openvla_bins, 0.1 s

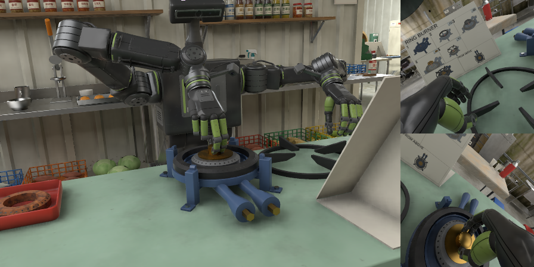R 35 30 811, 6 97 25, 27 23 -94, 25, tips 14 25 124, 24 65 125, 7 66 125, -10 40 62, -21 40 56. L 380 -9 957, -10 99 4, -30 -7 95, 32, tips 15 -23 124, 21 -71 125, 4 -70 125, -12 -71 121, -27 -73 110. Base. Camera 325, -5 -97 -25

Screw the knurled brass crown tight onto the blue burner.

128 128 127 131 170 141 28 128 130 128 128 128 128 127 127 128 128 128 127 128 128 128 128 128 128 128 128 128 85 128 128 128 128 128 128 128 128 128 128 128 128 128 128 128 128 128 128
